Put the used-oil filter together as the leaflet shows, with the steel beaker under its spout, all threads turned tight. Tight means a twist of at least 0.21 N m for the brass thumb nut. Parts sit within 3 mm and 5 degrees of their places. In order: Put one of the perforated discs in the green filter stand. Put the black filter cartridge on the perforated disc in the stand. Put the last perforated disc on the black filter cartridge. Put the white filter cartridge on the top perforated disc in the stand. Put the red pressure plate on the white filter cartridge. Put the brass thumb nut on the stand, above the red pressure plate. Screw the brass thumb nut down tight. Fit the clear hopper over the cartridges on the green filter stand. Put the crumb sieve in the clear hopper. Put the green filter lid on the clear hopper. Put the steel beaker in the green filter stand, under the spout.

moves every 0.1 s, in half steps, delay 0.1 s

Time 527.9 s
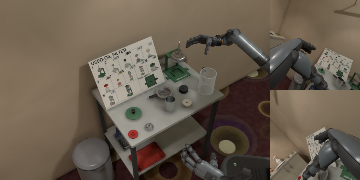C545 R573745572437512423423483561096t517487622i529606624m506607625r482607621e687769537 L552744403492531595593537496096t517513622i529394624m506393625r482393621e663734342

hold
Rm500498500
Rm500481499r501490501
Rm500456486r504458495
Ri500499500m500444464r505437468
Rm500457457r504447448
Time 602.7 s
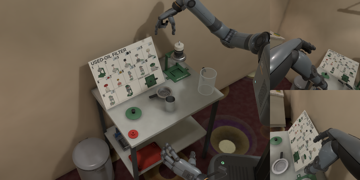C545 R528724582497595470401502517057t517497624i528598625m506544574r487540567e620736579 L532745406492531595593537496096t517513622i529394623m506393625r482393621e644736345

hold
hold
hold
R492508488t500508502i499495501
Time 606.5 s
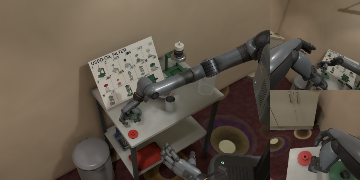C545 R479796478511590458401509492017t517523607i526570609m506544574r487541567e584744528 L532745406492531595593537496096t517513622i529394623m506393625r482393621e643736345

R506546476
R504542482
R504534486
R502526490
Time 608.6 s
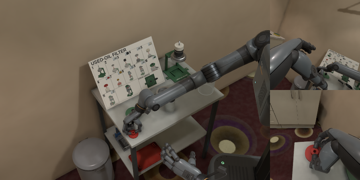C545 R481809472511590458401509492006t517529606i525561608m506544572r487541564e584745520 L532745406492531595593537496096t517513622i529394623m506393625r482393621e644736345

R500486500m500500497
R500480500m500500497r500500497
R500474500
R500472500m500500497r500500497
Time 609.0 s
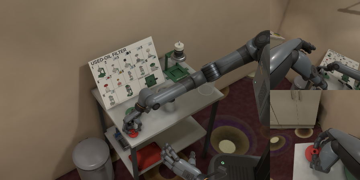C545 R480807472511590458401509492006t517530607i525561609m506544568r487541561e584745522 L532745406492531595593537496096t517513622i529394623m506393625r482393621e644736345

R500476500
R502484501m500500497r500501498
R500492500
hold
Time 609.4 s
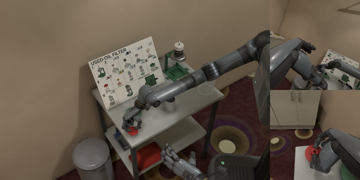C545 R481802472511590458401509492006t517530607i525561609m506544565r487541558e584746524 L532745406492531595593537496096t517513622i529394623m506393625r482393621e644736345

R500498500m500501499r500501499
hold
R501498503
R506486516
R512470532
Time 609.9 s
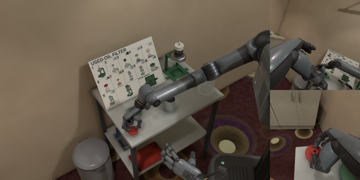C545 R480801472511590458401509492006t517530607i525561609m506545564r486542557e584746524 L532745406492531595593537496096t517513622i529394623m506393625r482393621e644736345

R520460554
R527454573
R531454583e535508576
R535454585
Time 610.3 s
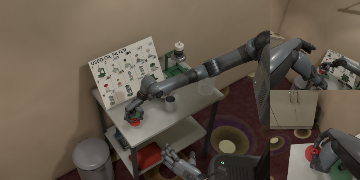C545 R484793483511590458401509493006t517530607i525561609m506545564r486542557e589749535 L532745406492531595593537496096t517513622i529394623m506393625r482393621e644736345

R538454584
R540454585498500499500
R540456585498504499500
R542456584500506500500
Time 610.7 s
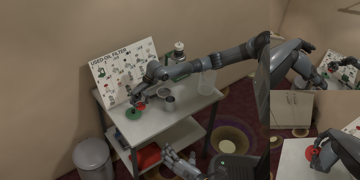C545 R492783502510590458401508493006t517530607i525561609m506545564r486542557e598750551 L532745406492531595593537496096t517513622i529394623m506393625r482393621e643736345

R542454584500510500500
R543454582499516497500
R546454581499518497500
R546454581498518499500
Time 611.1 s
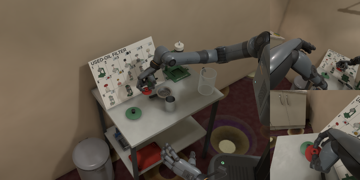C545 R501774521507590457400508502006t517530607i525561609m506545564r486542557e608750562 L532745406492531595593537496096t517513622i529394623m506393625r482393621e643736345

R546454579500520500500
R548454580501520498500
R551454579499520497500
R550454576498520499500
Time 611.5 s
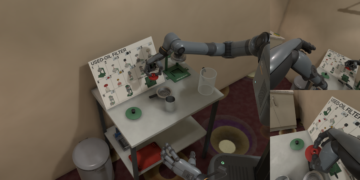C545 R511763539500590456402509517006t517530607i525561609m506545564r486542557e620748571 L532745406492531595593537496096t517513622i529394623m506393625r482393621e643736345

R550454576500520500500
R552454575501520498500
R553454573501520498500
R553454573500520500500
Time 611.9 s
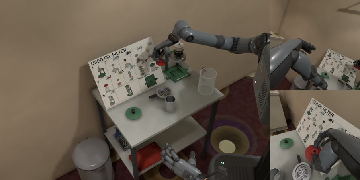C545 R523753556493590456406509533006t517530607i525561609m506545564r486542557e632746577 L532745406492531595593537496096t517513622i529394623m506393625r482393621e643736345

R556454572498520499500
R557454570498518499500
R558456571500518500500
R559458569501516498500
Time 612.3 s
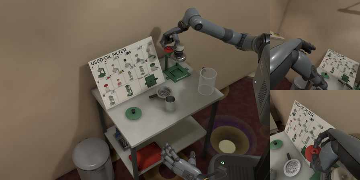C545 R535743573487589457412509547006t517530607i525561609m506545564r486542557e642743580 L532745406492531595593537496096t517513622i529394623m506393625r482393621e643736345

R555464563501510498500
R549476554501506498500
R535494539
R525510524
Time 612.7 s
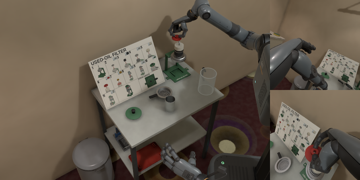C545 R547736587483590459417509555006t517530607i525561609m506545564r486542557e649742581 L532745406492531595593537496096t517513622i529394623m506393625r482393621e643736345

R510526511500500500500
R503534503
R500524500
hold
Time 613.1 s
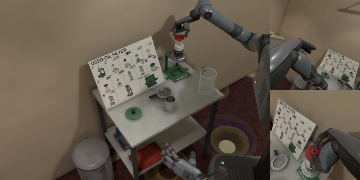C545 R550740590483590459417509555006t517530607i525561609m506545564r486542557e653744579 L532745406492531595593537496096t517513622i529394623m506393625r482393621e644736345

hold
hold
R501508503
R502516505
R502518505
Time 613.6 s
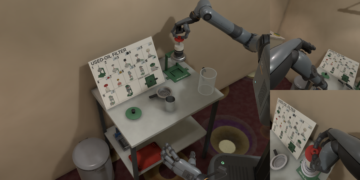C545 R550742590483590459417509555006t517530607i525561609m506545564r486542557e653745578 L532745406492531595593537496096t517513622i529394623m506393625r482393621e644736345

R501516503
R500514500
R500512500
R500512500
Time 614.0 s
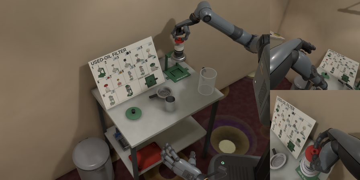C545 R550745591483590459417509555006t517530607i525560609m506545564r486542557e654746577 L532745406492531595593537496096t517513622i529394623m506393625r482393621e643736345

Rt503508498i499491495
hold
hold
R500510500
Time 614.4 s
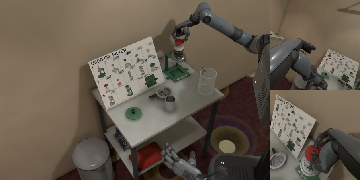C545 R550747591483590459417509555007t518529607i525560609m506545564r486542557e655746577 L532745406492531595593537496096t517513622i529394623m506393625r482393621e643736345

R500522500
R500526500
R500520500
R500526500
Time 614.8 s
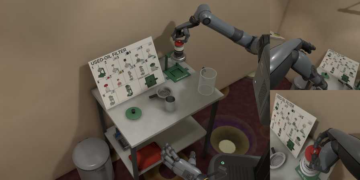C545 R550749591482590459417509555007t518529607i525560609m506545564r486542557e656747576 L532745406492531595593537496096t517513622i529394623m506393625r482393621e643736345

R497530501
Rt500508498
R497528501t500506498i500493497
Rt500502499i500497499
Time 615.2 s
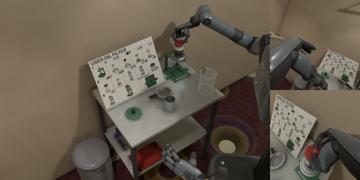C545 R550749591482590460417508555007t519529606i525561608m506545564r486542557e656748576 L533745405492531595593538496096t517513622i529394623m506393625r482393621e643736345

Rt500499500i500501500
Rt500498500
Rt500497501i500502501
Rt499496501i500503501
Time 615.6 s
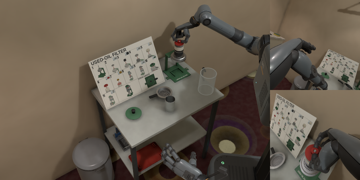C545 R550750591482590460417508555008t519529605i525561607m506545564r486542557e656748576 L532745405492531595593538496096t517513622i529394623m506393625r482393621e643736345

Rt499494503i501508502m500500502r500499502
Rt499494502i501507501m500499506r500499505
Rt499497501m500500506r500498506
Rt499499501i501504501m500500506r500499506
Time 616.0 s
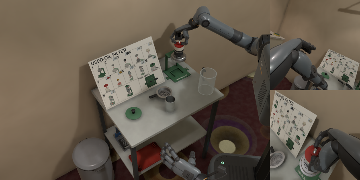C545 R550753591483590459417509555017t518523607i526568608m506544567r487541560e656749575 L532745406492531595593537496096t517513622i529394623m506393625r482393621e644736345

R502498501m500500506r500499505
R503484508i500499500r500500504
R505466513t500504499i500496499m500500502r500500501
R509448519t500507498i499493498m500500497r500500497
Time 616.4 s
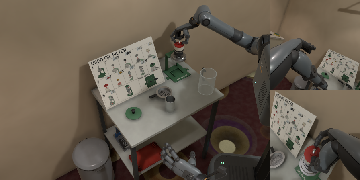C545 R551750592483590459417509555018t518523608i526570609m506544574r487540566e656748575 L532745406492531595593537496096t517513622i529394623m506393625r482393621e644736345

R510442522t500501500i500500501m500500501r500500501
R509448519i500503501
R506460516
R503478508
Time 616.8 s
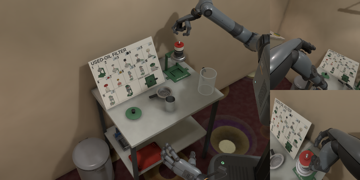C545 R553739596483590459417509555014t518525607i526568609m506544574r487540567e654744579 L532745406492531595593537496096t517513622i529394623m506393625r482393621e644736345

Rt500499500
R500500500
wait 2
Rt500498503i500504505m500500504
Rt499489512i501515514m500503520
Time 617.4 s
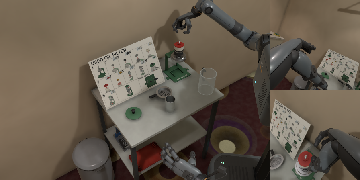C545 R553737597483590459417509555016t517524608i526569609m506544575r487540567e653742580 L532745406492531595593537496096t517513622i529394623m506393625r482393621e643736345

Rt500479516i502528515m500524541
Rt500472512i503531508m500555544
Rt500475504m500553529
Rt500484499m500537509
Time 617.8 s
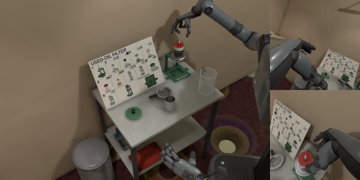C545 R553737597483590459417509555074t517499624i529601624m506578622r487540567e653742580 L532745406492531595593537496096t517513622i529394623m506393625r482393621e643736345

Rm500518500
Rt500496499m500510499
hold
R503502503t500505501i499491501m500493500
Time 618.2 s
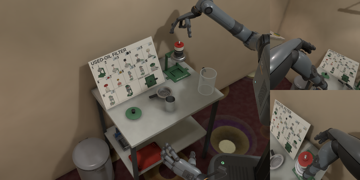C545 R553737597483590459417509555096t517488622i529606623m506606625r487540567e653742580 L532745406492531595593537496096t517513622i529394623m506393625r482393621e644736345

R509508510503496499500t500512502i499485501m500488500
R512528518508492497500t500515502i499485501m500488500e515496500
R509556530513488495500t500511501i499488500m500488500
R505576539518484495500i499488500m500488500
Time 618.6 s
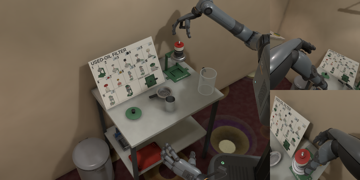C545 R555742600486592462415509552077t517499624i528591625m506595624r487540567e655742580 L532745406492531595593537496096t517513622i529394623m506393625r482393621e644736345

R498584545522480494500i499490500m500488500
R493588545522478494500t500502498i500495500m500494500
R489586545524478495500t500507499i500497500m500495500
R487586545524478495500t500510500m500496500
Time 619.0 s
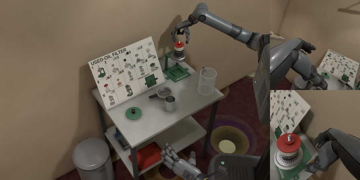C545 R554761610495597475408505539060t517504624i527580625m506583625r487540567e656743579 L532745406492531595593537496096t517513622i529394623m506393625r482393621e644736345

R485586544523478497500t499500500m500499500
R484586541522480499500t500504500i500496500m500496500r500500499
R484586537522482499500i500500499m500499500r500500499
R486578527520486500500i500501500r500500499
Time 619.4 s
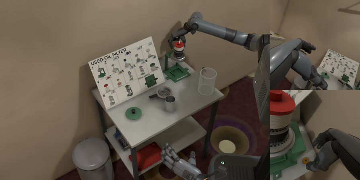C545 R551780620500600492403502523052t517510624i526577625m506579625r487540567e653744579 L532745406492531595593537496096t517513622i529394623m506393625r482393621e644736345

R492560514513490501500i500501500m500499500r500500501
R498536506506494501500t500507499i500497500m500497499r500500499
R499514502t500502500i500500501m500501500r500500501
Ri500501500
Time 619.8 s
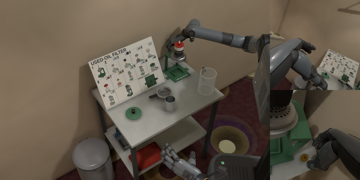C545 R550792623501600500401501516045t517515623i526577624m506577624r487540566e651746577 L532745406492531595593537496096t517513622i529394623m506393625r482393621e644736345

hold
hold
R501520498
R501542498
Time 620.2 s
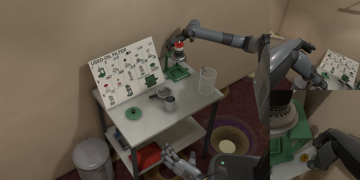C545 R549792623500600500401500517048t517515624i526579625m506579625r487540567e651746577 L532745406492531595593537496096t517513622i529394623m506393625r482393621e644736345

R501554498
R500556500
R500546500
R500530500
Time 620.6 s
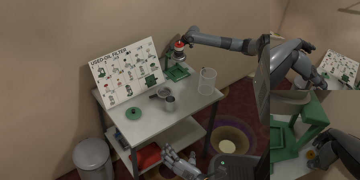C545 R550804623501600500401501517048t517515624i526579624m506579625r487540567e649750575 L532745406492531595593537496096t517513622i529394623m506393625r482393621e644736345

R503514499
hold
R500500500
hold
Rt500503500i500497500m500497500
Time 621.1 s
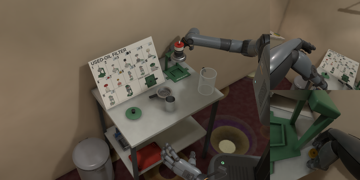C545 R550807623500600500401500517048t517515624i526579624m506579625r487540567e649751574 L532745406492531595593537496096t517513622i529394623m506393625r482393621e644736345

Rt500509500i499492500m500492500
Rt500512500i499488500m500488500
Rt500512500i499488500m500488500
Rt500501500i500498500m500498500
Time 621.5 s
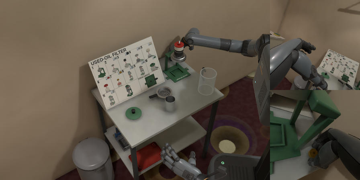C545 R550807623500600500401500517030t517523624i526570625m506570625r487540567e649751574 L532745406492531595593537496096t517513622i529394623m506393625r482393621e644736345

Rt501510498i500496499m500496499r500500498
Rt502522493i499490497m500491496r500500497
Rt504534486i499483494m500484493
Ri499482494m500484493r500500497
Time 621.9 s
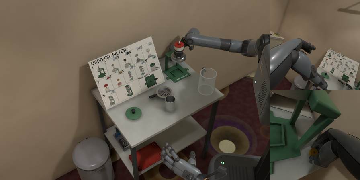C545 R550807623500600500401500517021t517529623i525567624m506567624r487540565e649751574 L532745406492531595593537496096t517513622i529394623m506393625r482393621e644736345

R500498500t504531487i498481494m500483493r500500497
R500494500r500500497
R500486500t504532486m500482493r500500497
R500480500r500500497
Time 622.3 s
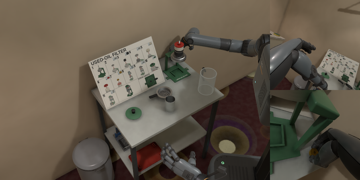C545 R550806623500600500401500517020t517530623i525566624m506566624r487540562e649751574 L532745406492531595593537496096t517513622i529394623m506393625r482393621e644736345

R500474500
R500472500t504532486m500483493r500501497
R500476500t504530487i499483494m500484493
R500482500t504529488
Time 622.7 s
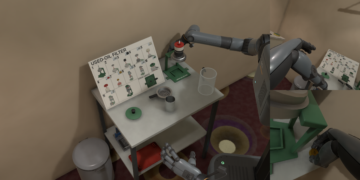C545 R550801623500600500401500517020t517530623i525566624m506566624r487541558e650749575 L532745406492531595593537496096t517513622i529394623m506393625r482393621e644736345

R500490500t504528489i499484495m500485494r500501499
hold
Rt504527489i499485495r500501499
hold
R501496498
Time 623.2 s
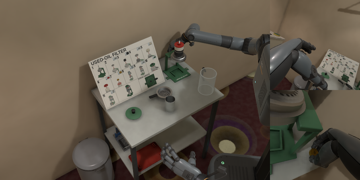C545 R550799623500600500401500517020t517530623i525566624m506566624r486542556e650749576 L532745406492531595593537496096t517513622i529394623m506393625r482393621e644736345

R499480497
R496458498
R493434495
R490416489500498500500
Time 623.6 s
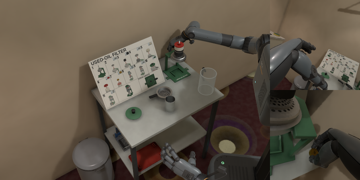C545 R549793623500600500401500517020t517530623i525566624m506566624r486542556e651747577 L532745406492531595593537496096t517513622i529394623m506393625r482393621e644736345

R486408483500494500500
R481406479500490500500
R481408474500488500500
R483410469500488500500
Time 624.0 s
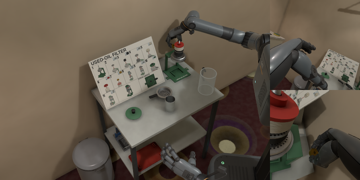C545 R546773619500600500401500511020t517529623i525566624m506566624r486542556e649742581 L532745406492531595593537496096t517513622i529394623m506393625r482393621e643736345

R485410463498486499500
R492414459498484499500
R496414455500484500500
R501420448500486500500
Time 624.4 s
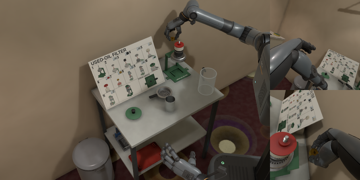C545 R543753610500600500400500500020t517530623i525566624m506566624r486542556e646736584 L532745406492531595593537496096t517513622i529394623m506393625r482393621e644736345

R509422443500486500500
R517430440498486499500
R524444441498488499500
R528462447498490499500
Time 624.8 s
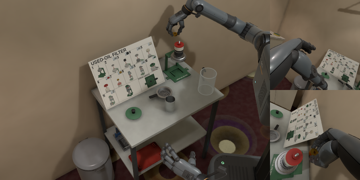C545 R546737598500600501401500490020t517530623i525566624m506566624r486542556e646731586 L532745406492531595593537496096t517513622i529394623m506393625r482393621e643736345

R526486461498494499500
R517506477500496500500
R507524490
R501530498
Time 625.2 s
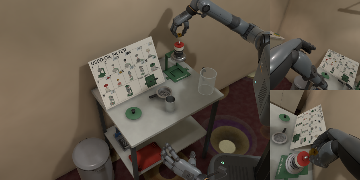C545 R550735590500600501401500485020t517530623i525566624m506566624r486542556e649732586 L532745406492531595593537496096t517513622i529394623m506393625r482393621e643736345

R500522500498500499500
hold
hold
hold
R502506501
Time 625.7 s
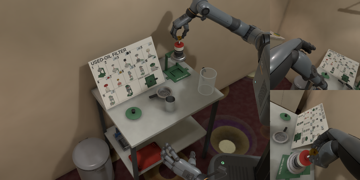C545 R551738590500600500401500485020t517530623i525566624m506566624r486542556e650735585 L532745406492531595593537496096t517513622i529394623m506393625r482393621e643736345

R503514503
R503516503
R502514501
R503512499
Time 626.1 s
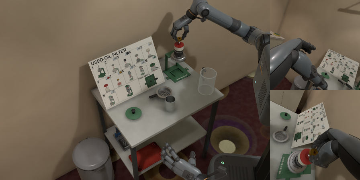C545 R551741591500600500401500485020t517530623i525566624m506566624r486542556e651736584 L532745406492531595593537496096t517513622i529394623m506393625r482393621e644736345

R500510500
R499506502
hold
hold
